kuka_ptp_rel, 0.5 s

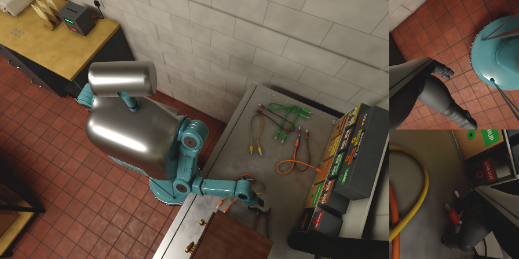R joints -28 -6 89 122 11 -77 -1, -110 -611 1058, -34 -4 -94, 12 -99 0, 12, tips 18 28 106, 17 66 108, 6 43 75. L joints 5 6 -32 25 17 -39 25, 93 230 657, -75 -4 -66, -65 -16 75, 96, tips 15 12 123, 21 -106 124, 4 -106 125. Torso joints 525. Base. Camera -269 -405 2282, 34 19 -92, 38 -92 -5

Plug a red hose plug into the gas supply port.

R: GRIP(3.5)
R: SET_thumb({thumb_x 0.0, thumb_y 5.2, thumb_z -0.1})
R: SET_index({index_x 1.1, index_y -6.9, index_z 0.1})
